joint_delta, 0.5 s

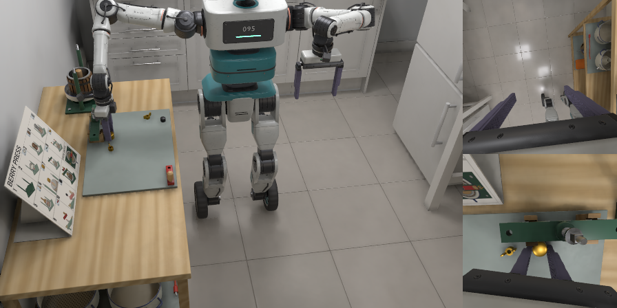R joints 49 108 -84 102 -85 55 94, 237 -590 28, 0 0 -100, -98 19 0, 37. L joints 114 34 -92 83 -71 103 -129, 492 181 335, 0 0 -100, 0 -100 0, 128. Torso joints 384. Base. Camera 1924 -370 1354, -74 13 -66, 16 99 1

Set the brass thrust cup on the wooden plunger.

R543540534527513576492484 L500501500501500500500500 B500500500
